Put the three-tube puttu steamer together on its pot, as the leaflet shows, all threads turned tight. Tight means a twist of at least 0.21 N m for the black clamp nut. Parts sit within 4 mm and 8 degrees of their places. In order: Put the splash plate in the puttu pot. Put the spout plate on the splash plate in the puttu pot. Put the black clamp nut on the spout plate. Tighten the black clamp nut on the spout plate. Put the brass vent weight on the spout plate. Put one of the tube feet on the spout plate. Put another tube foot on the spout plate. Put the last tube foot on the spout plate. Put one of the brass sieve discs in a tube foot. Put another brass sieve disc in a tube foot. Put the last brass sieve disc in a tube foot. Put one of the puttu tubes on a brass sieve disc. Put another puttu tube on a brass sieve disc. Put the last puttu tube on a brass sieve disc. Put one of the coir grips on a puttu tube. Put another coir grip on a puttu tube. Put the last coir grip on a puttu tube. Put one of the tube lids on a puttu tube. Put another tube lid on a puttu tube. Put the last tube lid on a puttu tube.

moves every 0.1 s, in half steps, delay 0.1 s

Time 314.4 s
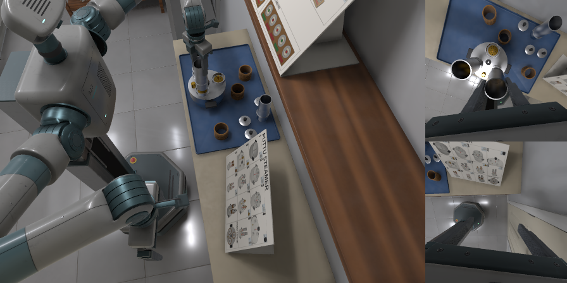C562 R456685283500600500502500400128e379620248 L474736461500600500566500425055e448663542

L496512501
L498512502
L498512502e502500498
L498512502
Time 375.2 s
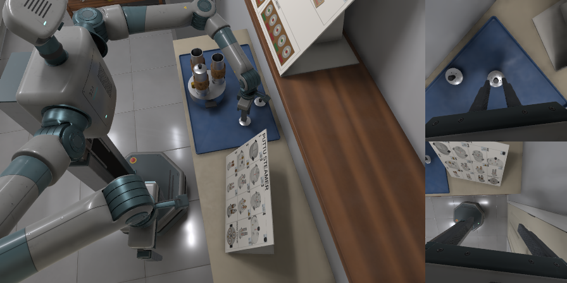C562 R456685283500600500502500400128e378621248 L525790434500600500459500409034e477695498

L498526502
hold
hold
hold
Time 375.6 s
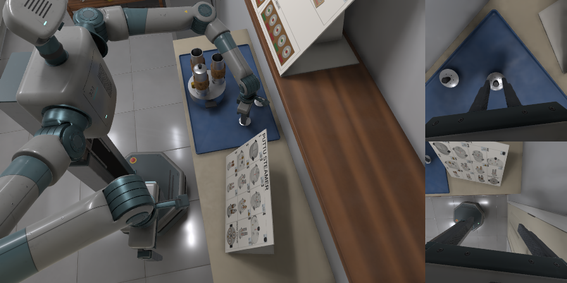C562 R456685283500600500502500400128e378621248 L525795434500600501459501409034e477697497

hold
L498500500500500500473
hold
hold
hold
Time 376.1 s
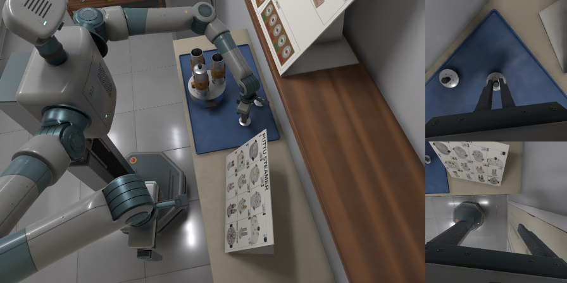C562 R456685283500600500502500400128e378621248 L525795434500600501460501409017e477697497

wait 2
L497478505498500500500
L493454507
L485424520
L474402532498500500500
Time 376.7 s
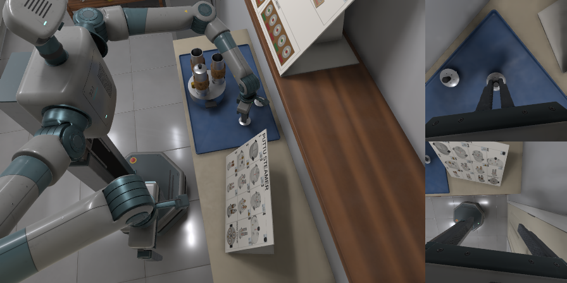C562 R456685283500600500502500400128e378621248 L525793434500600500460500409016e476696498

L466388547
L460380556
L456378561
L454376561
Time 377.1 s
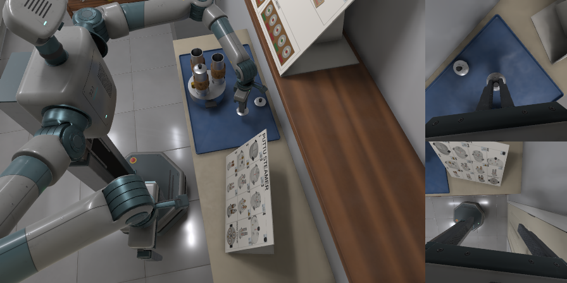C562 R456685283500600500502500400128e378621248 L521777440501600500460500409016e474687508

L454374561500502502500
Re506500501 L454374561e461426566
L454374561
L455374563
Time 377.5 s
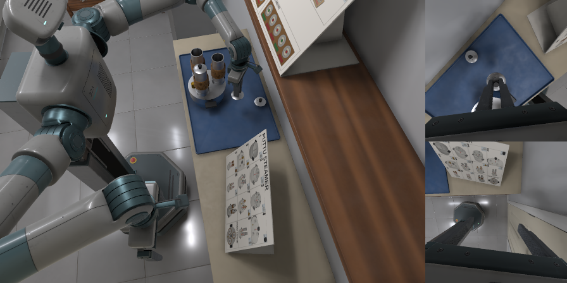C562 R456685283500600500502500400128e378621248 L513756450501600499459500409016e466673522

L453374563
L453376563
L451384564
L449394568e443452555
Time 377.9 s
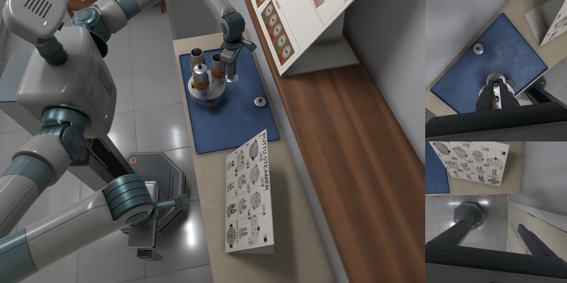C562 R456685283500600500502500400128e378621248 L506736459501600499459500409016e458664532

L446414574e438462558
L443436579e432474560
L444464575e435488556
L451486564
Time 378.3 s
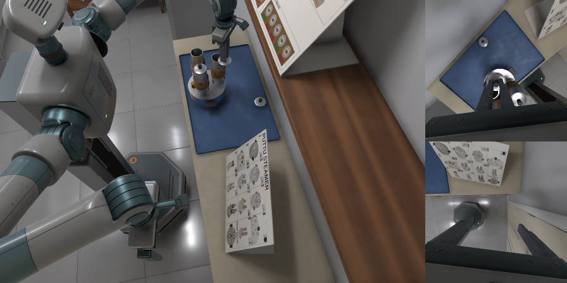C562 R456685283500600500502500400128e378621248 L498723470500600499459500409016e447659541

L466506545
L480520527
L490524514
L495520505
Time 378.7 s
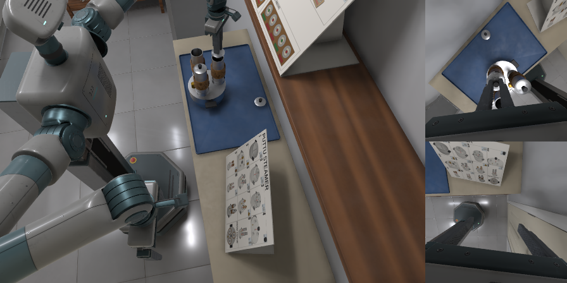C562 R456685284500600500502500400128e378621248 L493724477500600499459499409016e442660545

L496512503
hold
hold
hold
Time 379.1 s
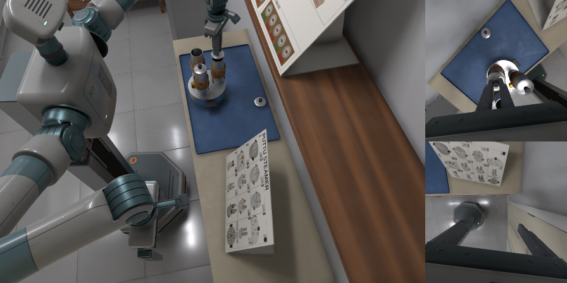C562 R456685283500600500502500400128e378621248 L493727478500600500459500409016e442661546

L498498500
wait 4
L498498498
hold
hold
hold
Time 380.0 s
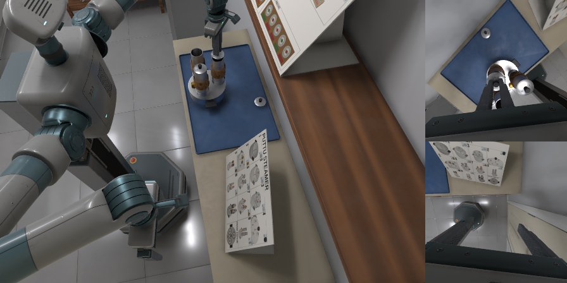C562 R456685283500600500502500400128e378621248 L493727477500600500459500409016e442661546

hold
L498500500
L496506501
L498510500
L496512503
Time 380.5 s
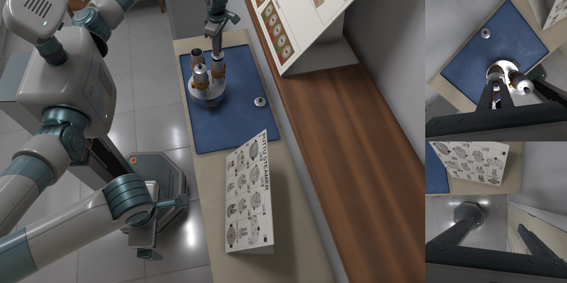C562 R456685283500600500502500400128e378621248 L493727477500600500459500409016e442661546

L498512502
L498512502
L498512500
L498512500
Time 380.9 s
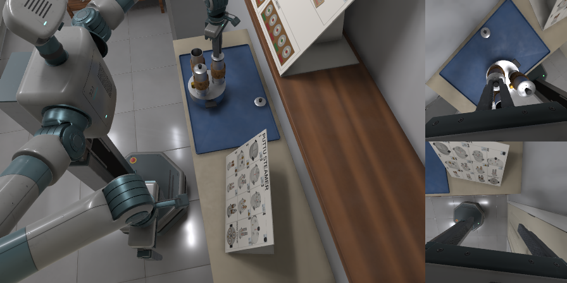C562 R456685283500600500502500400128e378621248 L493730477500600500459500409016e442663546

L496510501
hold
hold
hold
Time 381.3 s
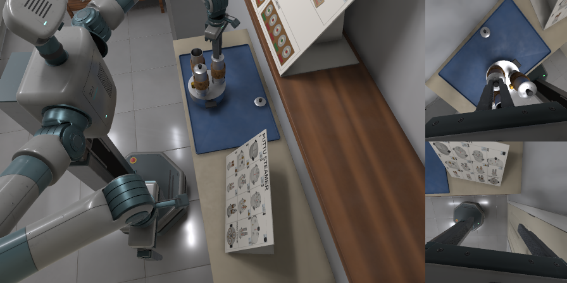C562 R456685283500600500502500400128e378621248 L493731477500600500459500409016e442663546

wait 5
L498500502500500500518
hold
hold
L498500500
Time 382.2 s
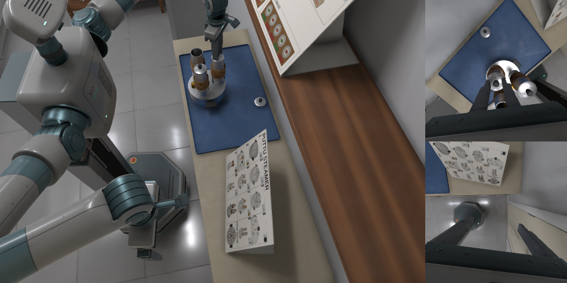C562 R456685283500600500502500400128e378621248 L493731478500600500459500409034e442663546

hold
hold
L498476500500500498500
L502456500
L514450496
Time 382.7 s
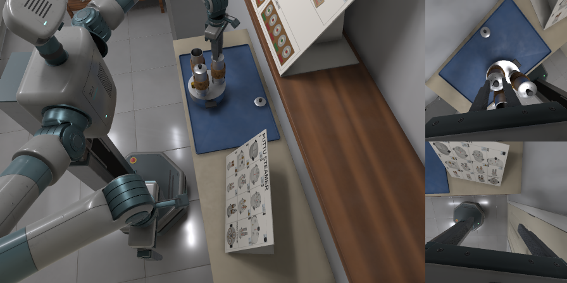C562 R456685283500600500502500400128e378621248 L493729477500600500459500409034e442662546

L529464492500496500500
L550500485500494500500
L570536480500492500500e551508458
L581570476500490500500
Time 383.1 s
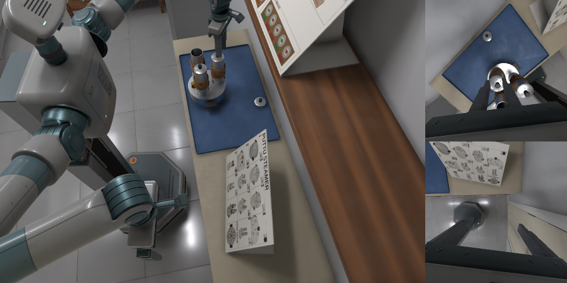C562 R456685283500600500502500400128e378621248 L499727475500600500461500408034e446661542

L585588476502490500500
L585600474500490498500
L585604476502490498500
L585606474500490498500
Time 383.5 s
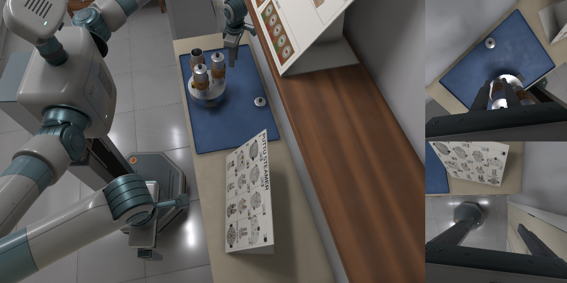C562 R456685283500600500502500400128e378621248 L513741472499600500466500406034e456667534

L585604476500490498500
L587606475500490498500
L587606475499490496500e556556425
L585606476499490496500
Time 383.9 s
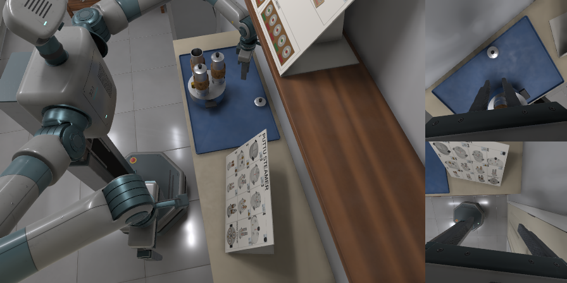C562 R456685283500600500502500400128e378621248 L525755468499600500471500404034e463674527

L583602476499490496500
L579596476499490496500
L570590480502492498500
L556582484502494498500
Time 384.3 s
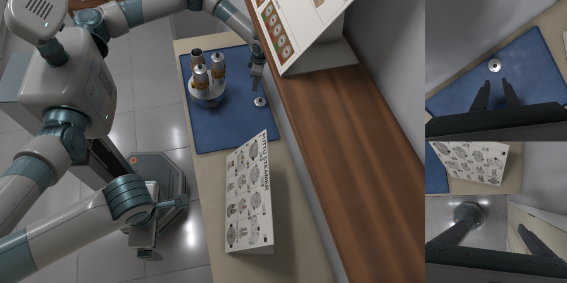C562 R456685283500600500502500400128e378622248 L540773464499600500476500403034e472685512

L541572488
L525560494500496498500
L514548498
L504534501
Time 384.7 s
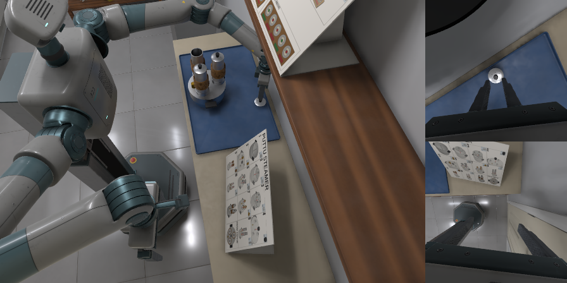C562 R456685283500600500502500400128e378622248 L545784462499600500478500402034e475692504

L500524500
hold
hold
hold
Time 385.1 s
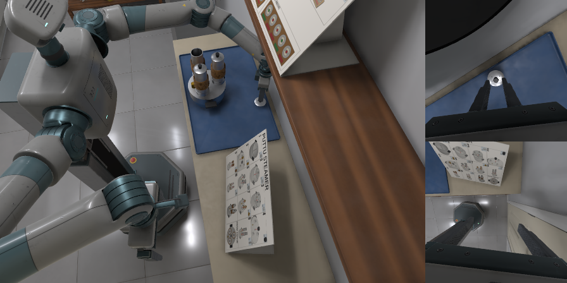C562 R456685283500600500502500400128e378622248 L546787462500600500479500402034e475694503

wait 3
L499498504
L499496504
hold
hold
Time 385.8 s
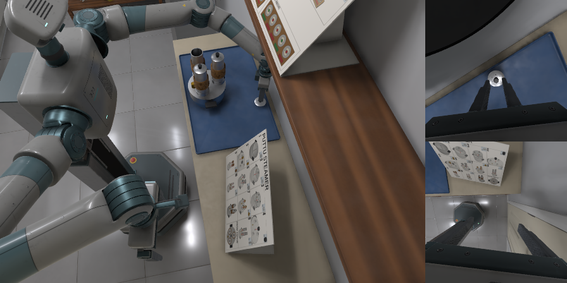C562 R456685283500600500502500400128e378622248 L546787462500600500479500402034e475694503

hold
hold
L496520501
L496540501
L494550501
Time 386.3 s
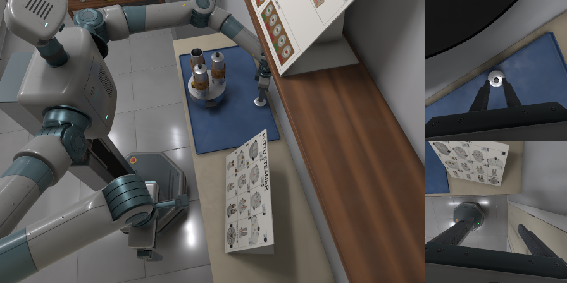C562 R456685283500600500502500400128e378622248 L546789462500600500479500402034e475695503

L496544503
L496528503
hold
hold
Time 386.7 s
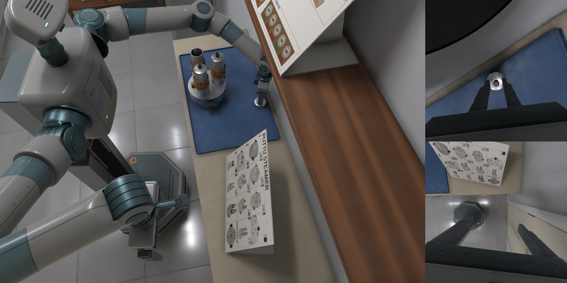C562 R456685283500600500502500400128e378622248 L546795462500600500479500402034e475698501

hold
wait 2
L498498500500500500473
hold
hold
